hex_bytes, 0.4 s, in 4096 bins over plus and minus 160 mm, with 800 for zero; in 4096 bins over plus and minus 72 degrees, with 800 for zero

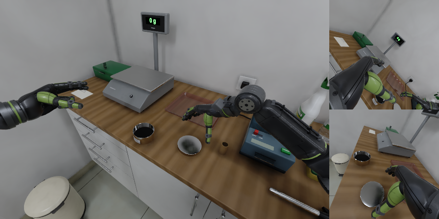R 116 402 398, -28 95 -12, -50 -4 86, 96, tips 15 -21 118, 21 112 120, 4 114 122, -13 113 118, -28 106 101. L -249 233 374, 94 18 29, 30 0 -95, 96, tips 15 12 123, 23 -106 124, 6 -106 125, -10 -40 66, -21 -39 60. Camera 487, 0 61 79, 100 0 0

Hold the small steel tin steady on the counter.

7DA7F98618008008000007FF7E57FD7FF80880D8017F680D8008008008008008004F67C3AF483463C812000800800800800800800800800800800800800800800800
